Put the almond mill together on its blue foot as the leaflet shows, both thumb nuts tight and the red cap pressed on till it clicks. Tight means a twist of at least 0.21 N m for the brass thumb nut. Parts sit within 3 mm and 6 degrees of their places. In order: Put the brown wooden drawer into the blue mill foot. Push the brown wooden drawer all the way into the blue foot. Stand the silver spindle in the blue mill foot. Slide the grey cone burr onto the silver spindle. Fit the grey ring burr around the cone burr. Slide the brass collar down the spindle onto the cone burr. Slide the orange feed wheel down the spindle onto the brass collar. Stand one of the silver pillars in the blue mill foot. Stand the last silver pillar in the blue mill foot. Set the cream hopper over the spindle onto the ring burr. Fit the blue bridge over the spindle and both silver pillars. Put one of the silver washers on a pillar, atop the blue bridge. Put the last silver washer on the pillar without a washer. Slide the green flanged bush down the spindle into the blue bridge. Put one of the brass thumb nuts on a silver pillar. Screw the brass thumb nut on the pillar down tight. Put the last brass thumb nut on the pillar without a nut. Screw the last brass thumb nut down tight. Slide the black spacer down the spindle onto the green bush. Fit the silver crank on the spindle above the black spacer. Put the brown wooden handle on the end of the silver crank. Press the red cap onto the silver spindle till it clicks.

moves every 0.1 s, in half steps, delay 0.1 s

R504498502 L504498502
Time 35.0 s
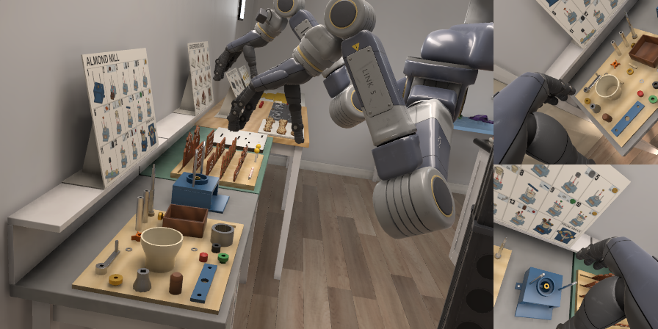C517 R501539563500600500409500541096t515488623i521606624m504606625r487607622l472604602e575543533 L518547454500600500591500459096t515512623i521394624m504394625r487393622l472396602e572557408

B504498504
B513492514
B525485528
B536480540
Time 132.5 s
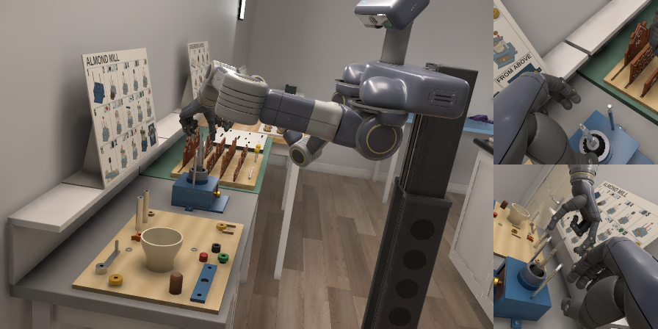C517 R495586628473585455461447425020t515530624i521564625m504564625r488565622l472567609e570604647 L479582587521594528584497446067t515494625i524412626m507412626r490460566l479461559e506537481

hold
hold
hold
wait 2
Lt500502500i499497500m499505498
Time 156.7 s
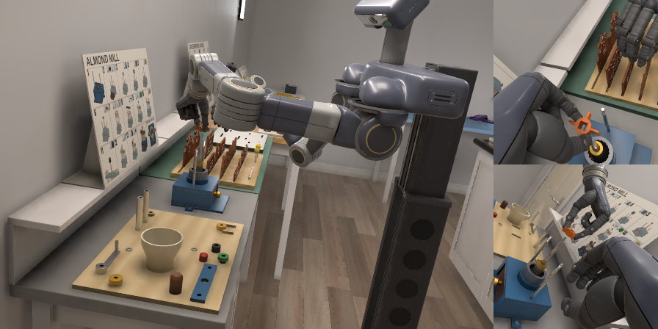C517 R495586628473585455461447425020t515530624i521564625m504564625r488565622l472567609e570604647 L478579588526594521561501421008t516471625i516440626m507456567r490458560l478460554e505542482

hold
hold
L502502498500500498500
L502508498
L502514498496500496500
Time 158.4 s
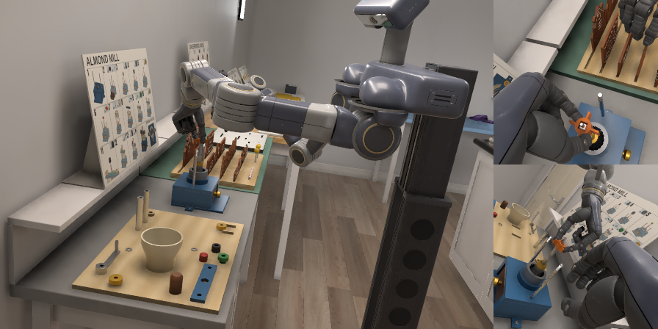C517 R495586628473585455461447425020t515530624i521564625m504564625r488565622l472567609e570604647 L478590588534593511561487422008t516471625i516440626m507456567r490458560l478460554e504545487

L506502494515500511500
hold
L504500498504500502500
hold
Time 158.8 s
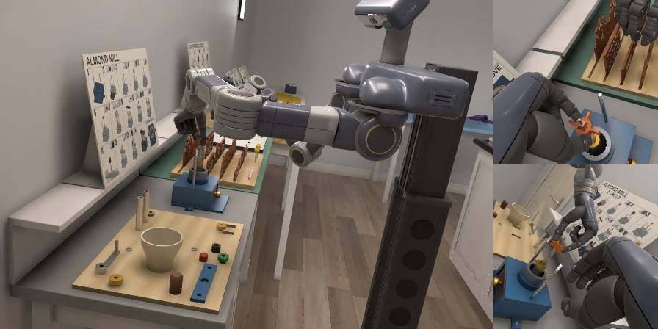C517 R495586627473585455461447425020t515530624i521564625m504564625r488565622l472567609e570604647 L478590588529594519561497421008t516471625i516440626m507456567r490458560l478460554e504547482

hold
L502508496502500502500
L502518496504500504500
L502528496
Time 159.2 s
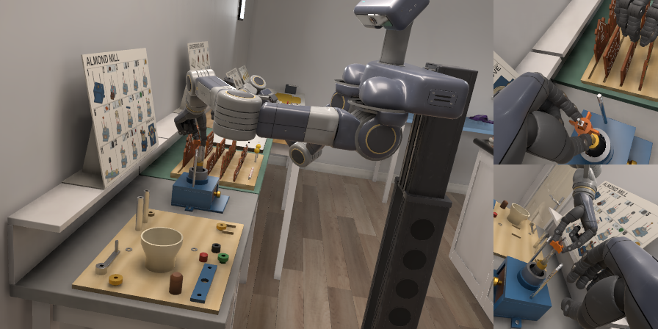C517 R495586628473585455461447425020t515530624i521564625m504564625r488565622l472567609e570604647 L478592588528594520561499421008t516471625i516440626m507456567r490458560l478460554e504549481

L504532498e498512500
L504528498
L502520498
L502512498
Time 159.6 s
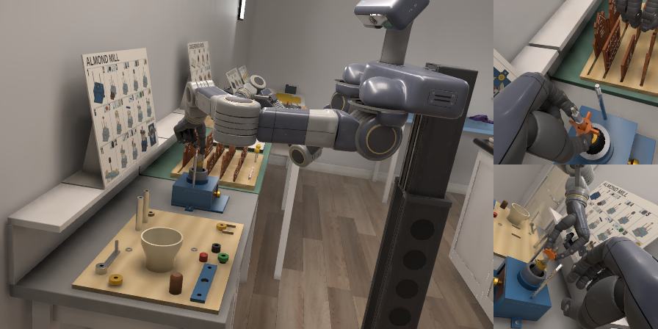C517 R495586628473585455461447425020t515530624i521564625m504564625r488565622l472567609e570604647 L478598588527594521561500421008t516471625i516440626m507456567r490458560l478460554e505551481

L502508498
L502506498
L502504498
L502504498
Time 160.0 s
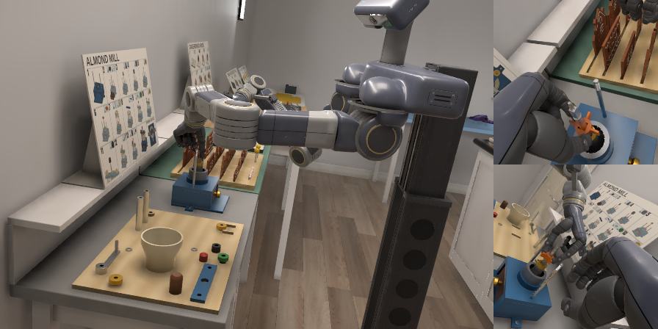C517 R495586628473585455461447425020t515530624i521564625m504564625r488565622l472567609e570604647 L478600588527594521561500421008t516471625i516440626m507456567r490458560l478460554e505552481

L504504498
hold
L502500498
hold
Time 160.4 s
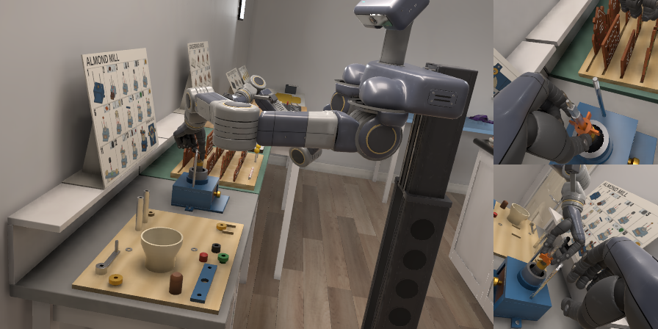C517 R495586628473585455461447425020t515530624i521564625m504564625r488565622l472567609e570604647 L478601588527594521561500421008t516471625i516440626m507456567r490458560l478460554e505553481

hold
L502504498
L502510498
L502512496
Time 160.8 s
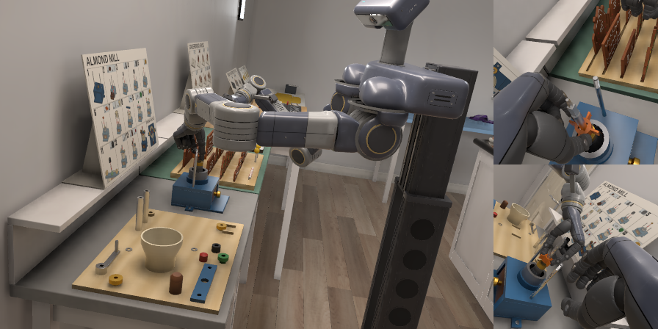C517 R495586628473585455461447425020t515530624i521564625m504564625r488565622l472567609e570604647 L478602588527594521561500421008t516471625i516440626m507456567r490458560l478460554e505554481

L502510496
hold
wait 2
Lt501497499i500503499
Lt501500500i500501500
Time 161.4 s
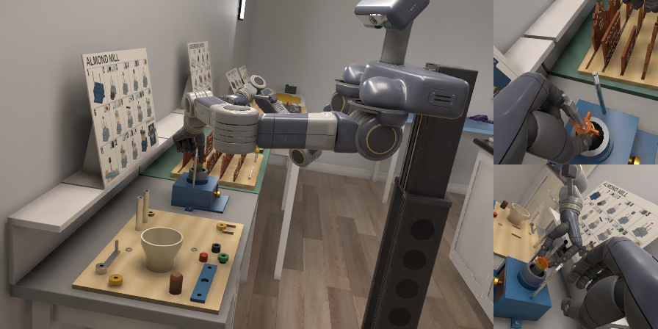C517 R495586628473585455461447425020t515530624i521564625m504564625r488565622l472567609e570604647 L478604588527594521561500421008t516471625i516440626m507456567r490458560l478460554e505554481

Lt500501500i500498500
Lt500503500i500497500
Lt500504500i500496500
Lt499506500i499492500m500500502r500500502l500500501
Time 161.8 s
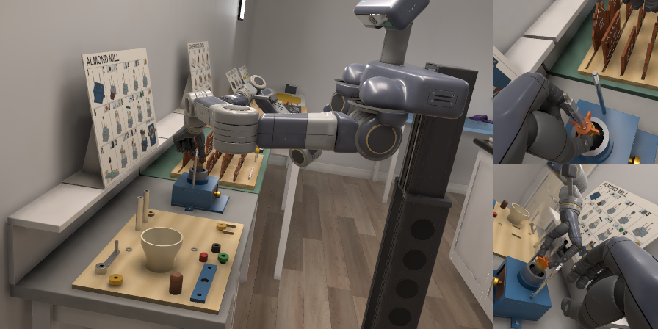C517 R495586628473585455461447425020t515530624i521564625m504564625r488565622l472567609e570604647 L478604587527594521561500421012t516473625i516437626m507456568r490458560l478460554e505554481

Lt499503500m500501503l500500502
Lm500501504r500500502l500500503
Lt499499499r500500502
Lm500500502r500500502
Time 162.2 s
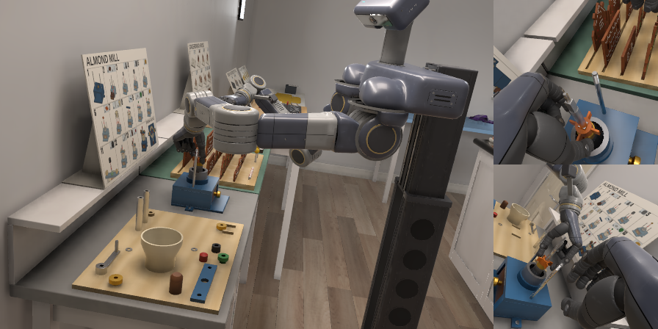C517 R495586628473585455461447425020t515530624i521564625m504564625r488565622l472567609e570604647 L478604588527594521561500421019t515477625i515430626m507457572r490459563l478460557e505554481

Lm499500502r500500502l501500501
Li500501499l501500501
Lm500499502r500501501
Lm500499501r500501501l500501501
hold
Lr500500501
Lr500500501
L504486498t500499500i500501500
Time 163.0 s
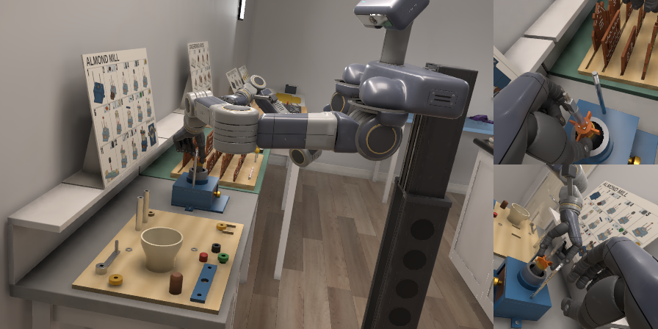C517 R495586628473585455461447425020t515530624i521564625m504564625r488565622l472567609e570604647 L478604588527594521561500421018t515476624i515430625m506457574r490459566l478461559e505554481

L504464498t501495499i501505499m500500499r500500499l501500499
L502438498t500499500i500501500m500500501r500501500l501500500e498468502
L500414498t500496499i500504499m500500499r500500499l501500499e500456502
L500414494500498500500t500501500i500499500m500500501r500500501l500500501e500456504
